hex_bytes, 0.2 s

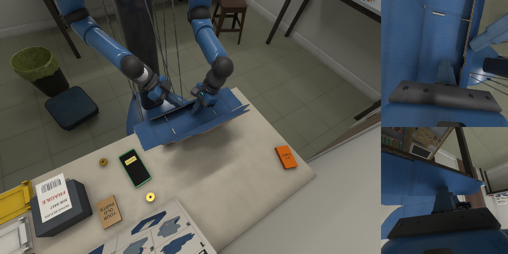R -14 602 454, 72 67 -17, 24 0 97, 0. L 60 633 439, -35 91 -21, -50 1 87, 0. Base. Camera 1453, 6 87 50, 100 -6 0

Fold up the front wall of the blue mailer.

80180A7F8800800800FFF800800800800800800FC5800800800
